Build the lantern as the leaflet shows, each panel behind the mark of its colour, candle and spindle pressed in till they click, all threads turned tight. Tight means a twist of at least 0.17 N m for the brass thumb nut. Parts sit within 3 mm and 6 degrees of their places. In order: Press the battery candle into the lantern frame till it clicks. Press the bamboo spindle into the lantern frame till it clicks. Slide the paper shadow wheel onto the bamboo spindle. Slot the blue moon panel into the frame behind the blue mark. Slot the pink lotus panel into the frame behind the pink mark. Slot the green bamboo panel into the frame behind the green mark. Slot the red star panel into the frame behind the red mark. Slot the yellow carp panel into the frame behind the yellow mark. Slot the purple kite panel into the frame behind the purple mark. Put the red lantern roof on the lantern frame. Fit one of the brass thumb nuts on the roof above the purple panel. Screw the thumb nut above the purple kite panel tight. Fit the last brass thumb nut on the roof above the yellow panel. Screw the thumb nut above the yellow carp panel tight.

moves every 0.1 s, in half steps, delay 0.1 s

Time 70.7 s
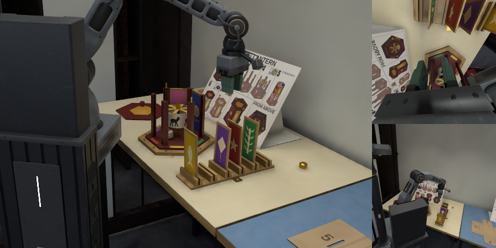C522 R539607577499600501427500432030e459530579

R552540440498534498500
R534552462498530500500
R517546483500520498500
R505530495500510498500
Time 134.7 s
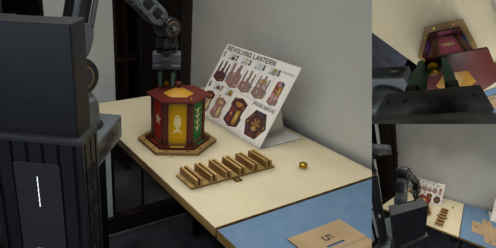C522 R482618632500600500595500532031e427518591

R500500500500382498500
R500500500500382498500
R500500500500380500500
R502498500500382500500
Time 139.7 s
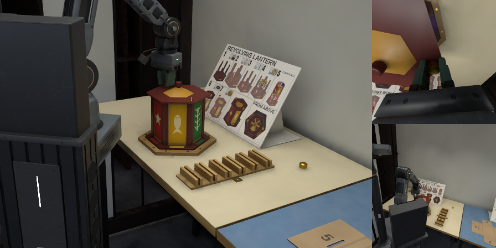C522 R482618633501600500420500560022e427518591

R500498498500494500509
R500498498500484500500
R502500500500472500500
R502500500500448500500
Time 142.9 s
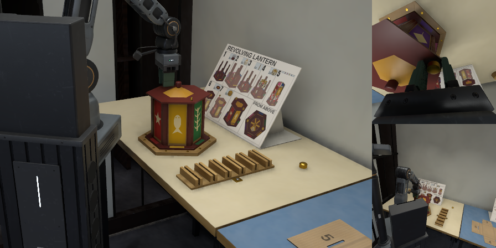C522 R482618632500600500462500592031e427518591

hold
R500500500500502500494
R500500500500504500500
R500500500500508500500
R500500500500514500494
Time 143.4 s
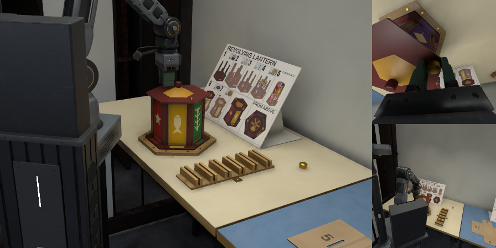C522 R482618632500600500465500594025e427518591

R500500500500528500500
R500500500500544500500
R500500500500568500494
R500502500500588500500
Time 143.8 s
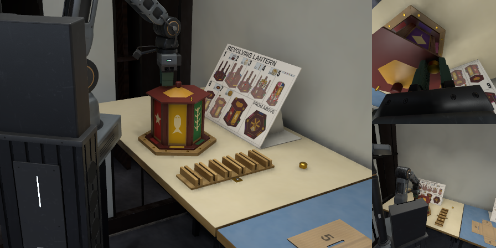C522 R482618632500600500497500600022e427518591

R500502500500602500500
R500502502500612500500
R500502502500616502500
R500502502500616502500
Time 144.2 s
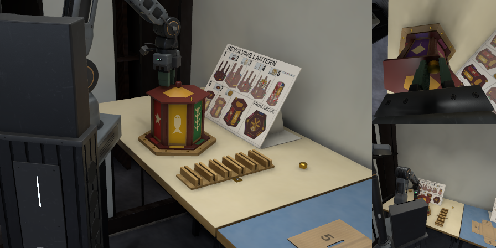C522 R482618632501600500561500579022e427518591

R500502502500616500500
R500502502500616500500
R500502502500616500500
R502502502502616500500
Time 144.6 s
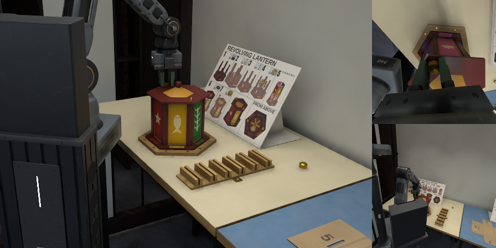C522 R482618632500600500600500505022e427518591

R502502502502616500500
R502500502500616500500
R502500502500616502500
R504502501502614500500
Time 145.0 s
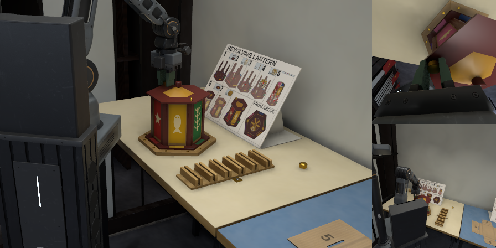C522 R482618632500600500569499428022e427518591

R504502501502616500500
R504502501502616500500
R504502499502616500500
R504500499502616500500
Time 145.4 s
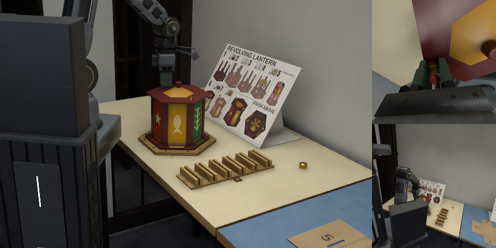C522 R481618633500600500480500402022e427518591

R504500499500616500500
R504502499500616500500
R504502499500616500500
R504502497502616500500
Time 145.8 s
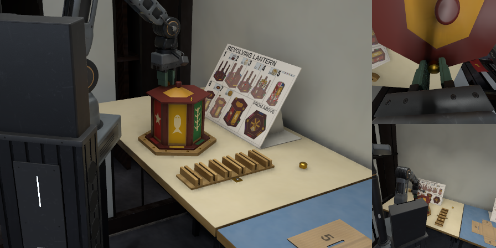C522 R482618633500600500419500442022e427518591

R504500497502616500500
R502500498500616500500
R502502498500616500500
R502502498500608502500
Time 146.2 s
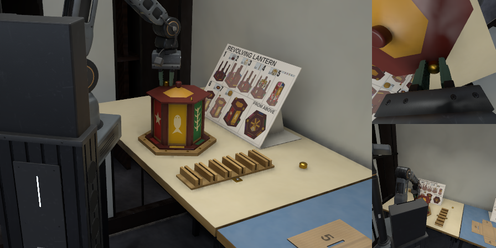C522 R482618633501600500403501523022e427518591

R502500498500568502500
R500500498500526500500
hold
hold
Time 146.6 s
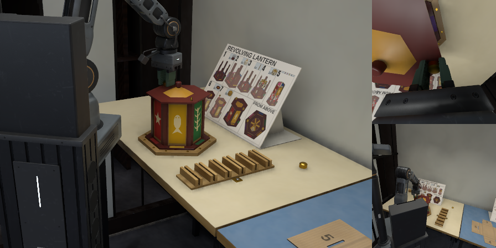C522 R482618633500600500421500561022e427518591

R500500498500496500510
R500500500500494500509
R502500500500484500500
R502500500500472500500
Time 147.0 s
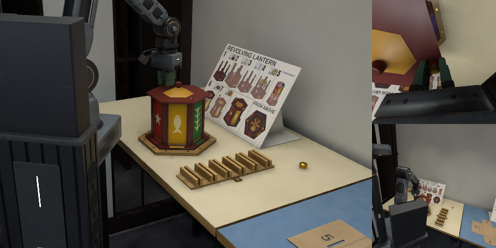C522 R482618633500600500419500558025e428518591

R500500500500446500500
R500500500500422500500
R500500500500404500500
R500500500500396500500
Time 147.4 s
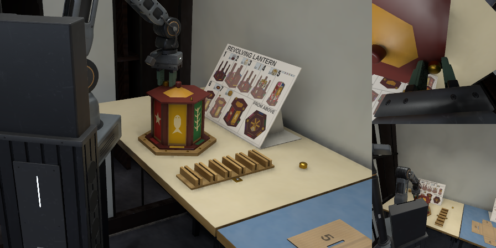C522 R482618632500600500401500517031e428518591

R500500500500390498500
R500500500500390498500
R500500500500390500500
R500500500500390500500
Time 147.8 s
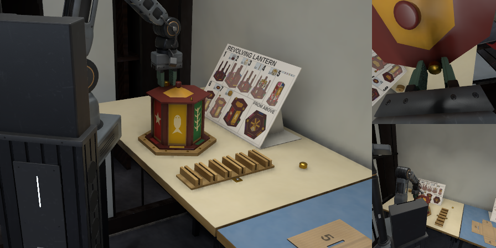C522 R482618632501600500426500433031e428518591

R500500500500390500500
R500500500500390500500
R500500500500390500500
R500500500500390500500
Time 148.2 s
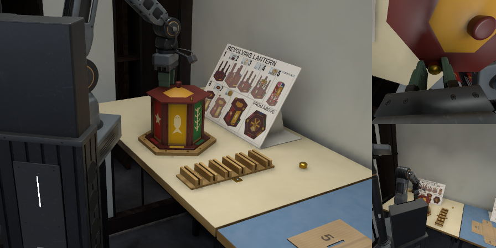C522 R482618632500600500488500401031e428518591

R500500500500390498500
R500500500500390498500
R500500500500390500500
R500500500500390500500
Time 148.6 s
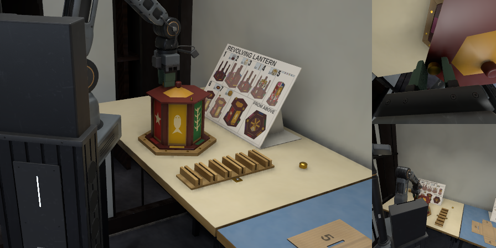C522 R482618632500600500564500423031e428518591

R500500500500390498500
R500500500500390498500
R500500500500390500500
R500500500498390500500
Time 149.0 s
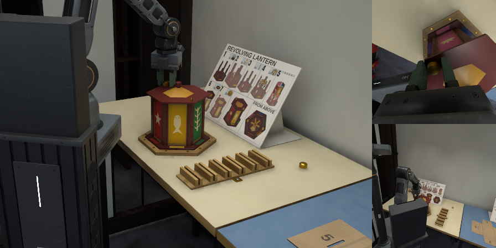C522 R482618632500600500600500494031e428518591

R500500500500390498500
R500500500500390498500
R500500500500390500500
R500500500500390500500
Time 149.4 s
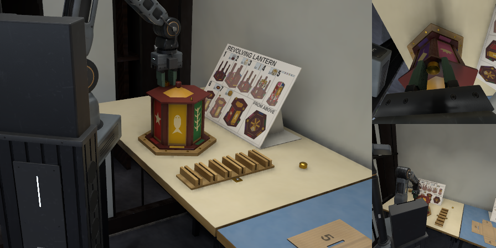C522 R482618632500600500565500576031e428518591

R500500500500390500500
R500500500500390498500
R500500500500390498500
R500500500500398500500
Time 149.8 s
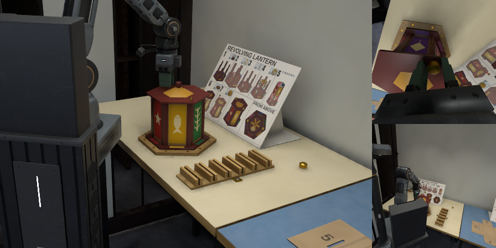C522 R482618632501600500490500599031e427518591

R500498500500434500500
hold
R500500500
R500502500500500500500
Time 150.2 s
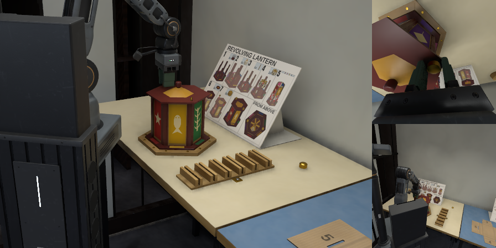C522 R482618632500600500461500592031e427518591

hold
R500500500500500500494
R500498500500502500500
R500498500500506500500
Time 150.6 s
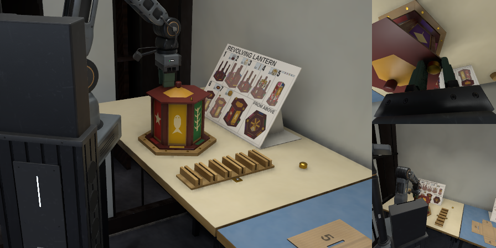C522 R482618632500600500462500592031e427518591

R500500500500510500500
R500500500500514500494
R500500500500526500500
R500500500500544500500
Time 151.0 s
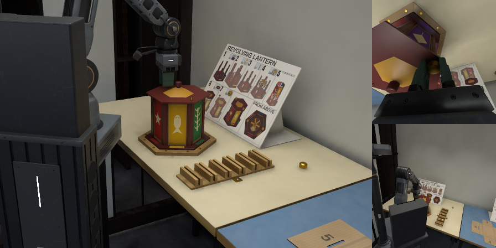C522 R482618632501600500473500596023e427518591

R500500500500568500500
R500500500500588502494
R500500502500604502500
R500500502500612500500
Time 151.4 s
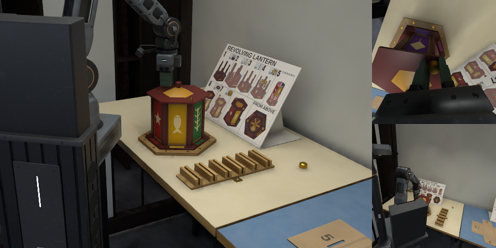C522 R482618632500600500533500594022e428518591

R500500502500616500500
R500500502500616500500
R500500502502614500500
R500500502502614500500
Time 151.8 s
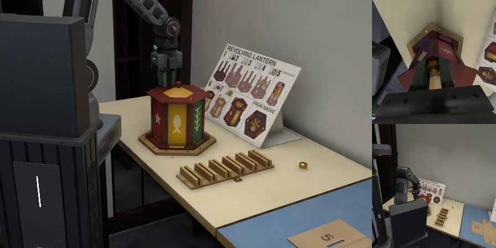C522 R482618632501600500593500537022e427518591

R500500502502616500500
R500500502502618502500
R502500502502616502500
R502500502500616500500
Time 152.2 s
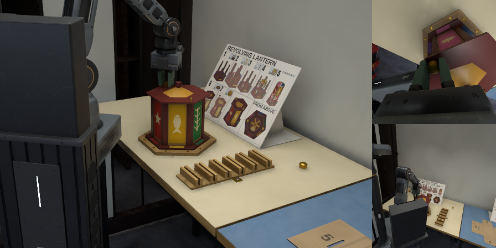C522 R482618632500600500583500445022e427518591

R502500502500616500500
R502500502502616500500
R504500501502616500500
R504500501502616500500
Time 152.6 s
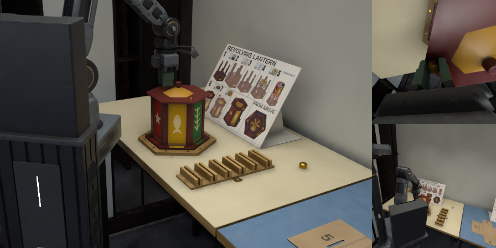C522 R482618632501600500523500403022e427518591

R504500499502616500500
R504500499502614500500
R504500499502616500500
R504500499502616500500
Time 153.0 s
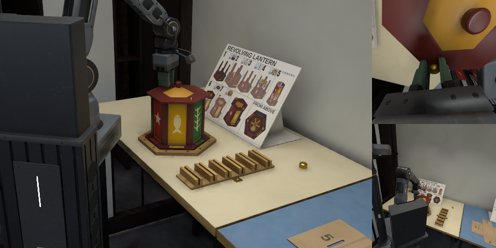C522 R482618633500600500433500426022e427518591

R504502499502616500500
R502502498502616500500
R502500498500616500500
R502500498500616500500
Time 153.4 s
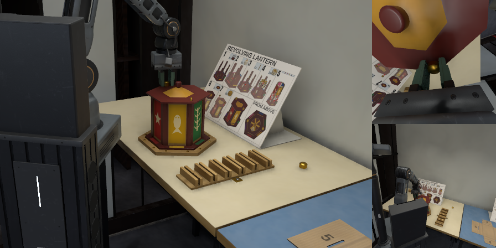C522 R482618633501600500400501501022e427518591

R502500498500616500500
R502500498500608502500
R502500498500568502500
R500500498500526500500
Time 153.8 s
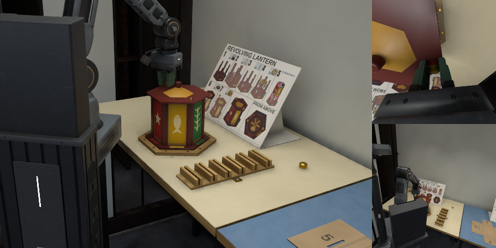C522 R482618633500600500419500559022e428518591

hold
hold
R500500498500498500510
R500500498500494500509
R500500498500484500500
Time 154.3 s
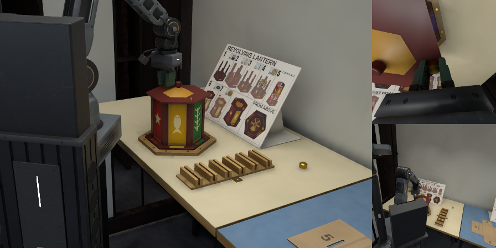C522 R482618633500600500419500559023e428518591

R500500498500472500500
R502500500500448500500
R500500500500422500500
R500500500500402500500
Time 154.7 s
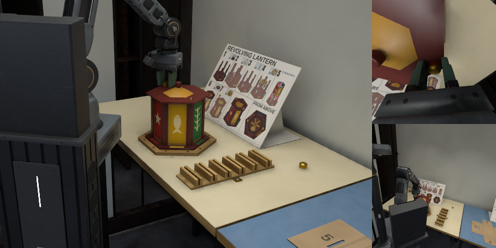C522 R482618632500600500403500525031e428518591

R500500500500392500500
R500500502500386500500
R500500500500386500500
R500500500500386498500
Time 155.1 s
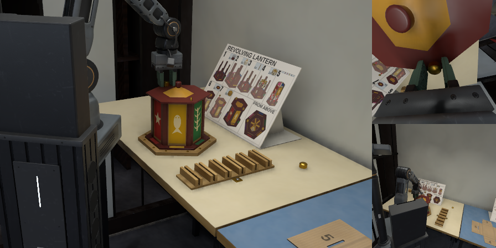C522 R482618632500600500416500446031e428518591

R500500500500386498500
R500500500500384500500
R500500500500384500500
R500500500500386500500
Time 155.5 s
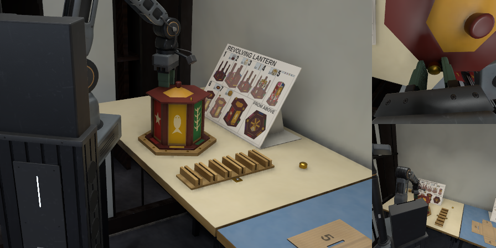C522 R482618632501600500495500400031e428518591

R500500500500384500500
R500500500500384500500
R500500500500386498500
R500500500500386498500
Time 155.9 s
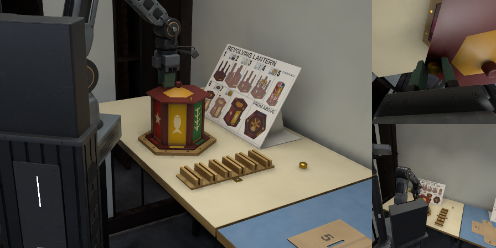C522 R482618632501600500572500430031e428518591

R500500500498384500500
R500500500498384500500
R500500500500386500500
R500498500500386500500
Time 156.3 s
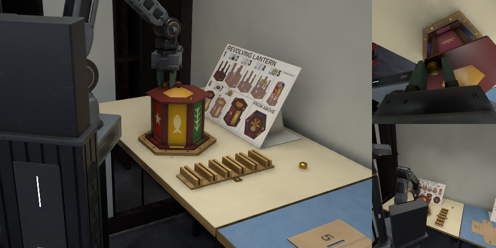C522 R482618632500600500600500498031e428518591

R500500500500386498500
R500500500500386498500
R500500500500386500500
R500500500500384500500
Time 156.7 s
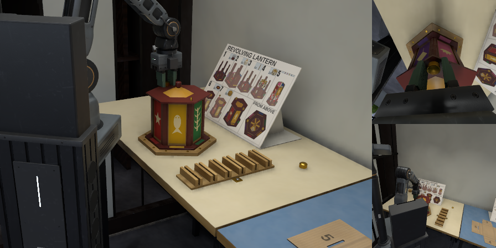C522 R482618632500600500568500573031e428518591

R500500500500392500500
R500500500500432500500
hold
hold
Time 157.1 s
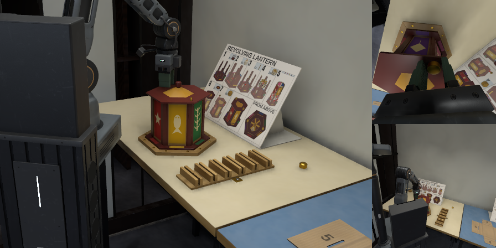C522 R482618632500600500522500597031e428518591

hold
R500500500500502500494
R500500500500504500500
R500500500500508500500
R500498500500514500500
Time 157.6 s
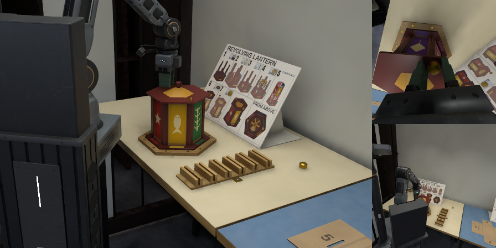C522 R482618632500600500526500597029e428518591

R500498500500528500494
R500500500500544500494
R500500500500568500500
R500500502500588500494
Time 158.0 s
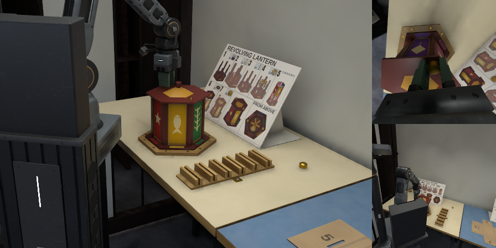C522 R482618632500600500555500583024e428518591

R500500502500602500500
R500500502500610500500
R500500502500612500500
R500500500502612500500
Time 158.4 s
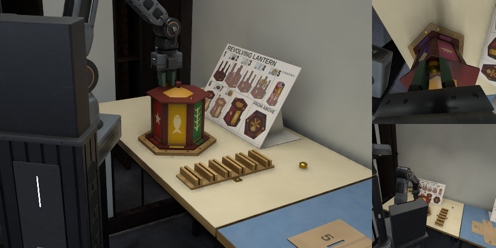C522 R482618632500600500598500519024e428518591

R502500502502612500500
R502500502500612500500
R502500502500612502500
R502500502500612502500
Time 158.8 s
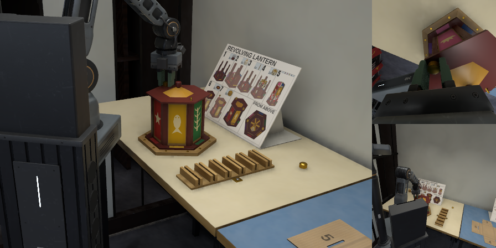C522 R482618632500600500586499450024e428518591

R502500500502614500500
R502500500502614500500
R502500500500612500500
R502500500500612500500
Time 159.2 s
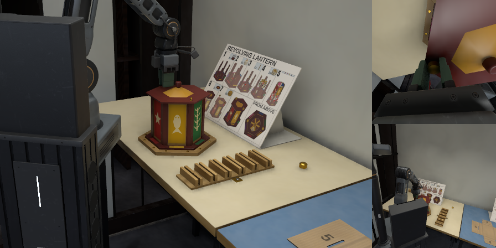C522 R482618633500600500511500401024e428518591

R502500500500614500500
R502500500500612500500
R502500500502612502500
R500500500502614500504
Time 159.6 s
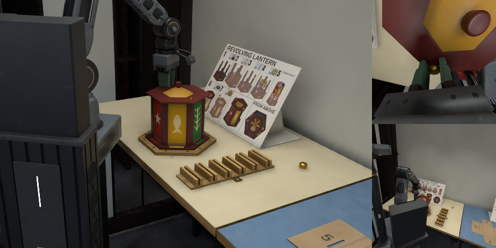C522 R482618632500600500442500419022e428518591

R500500500500614500500
R500500500500606500500
R500500500500568500504
R500500500500528500500
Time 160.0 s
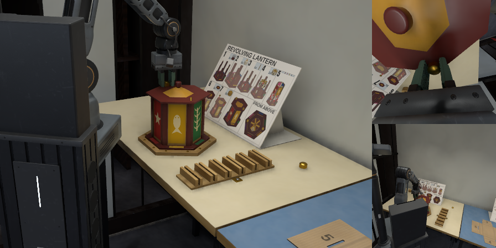C522 R482618632500600500401500485024e428518591

hold
hold
hold
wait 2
R500500502500520500500
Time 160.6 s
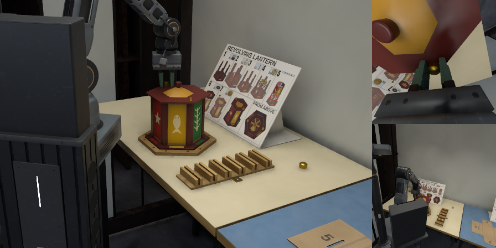C522 R482618632500600500401500487023e428518591

R500500502500538500500
R502500500500530500500
R502500500502512500504
hold
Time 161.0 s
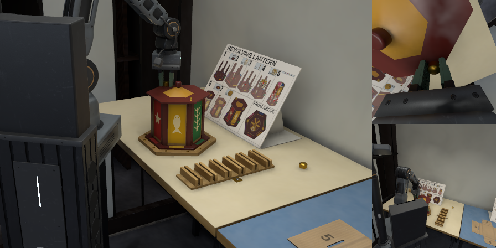C522 R482618632500600500400500506022e428518591

R502500500500500500500
hold
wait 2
R502500500500538500500
R502500500500570500500
